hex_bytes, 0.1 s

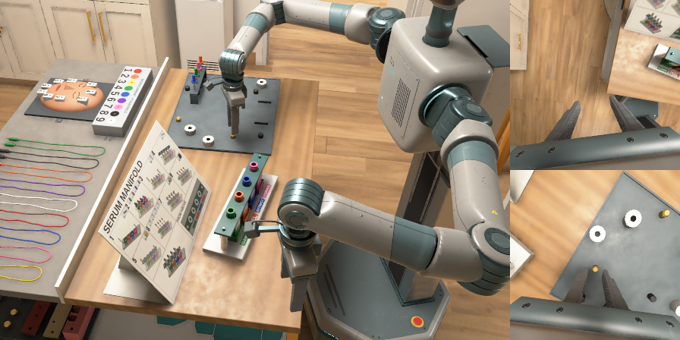R -58 1124 1394, 0 100 0, -31 0 95, 34. L 89 904 595, 0 100 0, -19 0 98, 71. Base. Camera 1181, 1 69 72, 100 -2 0

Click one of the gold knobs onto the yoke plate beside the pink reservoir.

8027FA83C7E07FC81DBB480080080080080080072C800800800
